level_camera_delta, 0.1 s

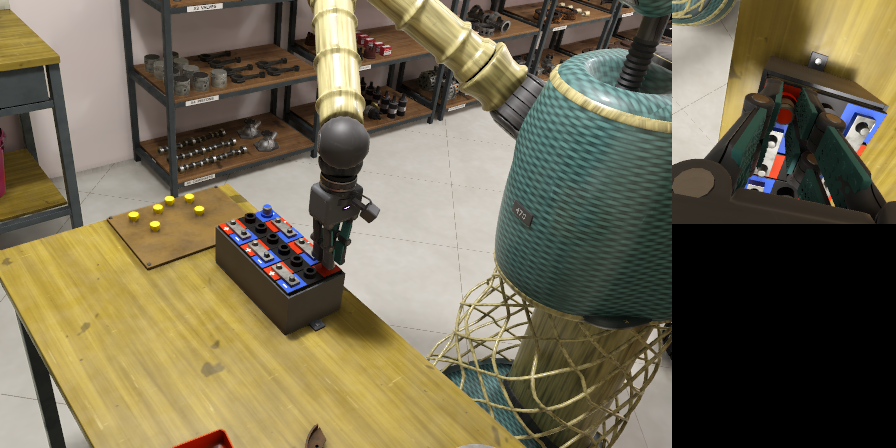R 64 705 919, 0 100 0, -78 0 -63, 15. Base. Camera 835, 6 57 82, 99 -11 0

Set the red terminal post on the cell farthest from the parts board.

R500504500500500500486 B500500500
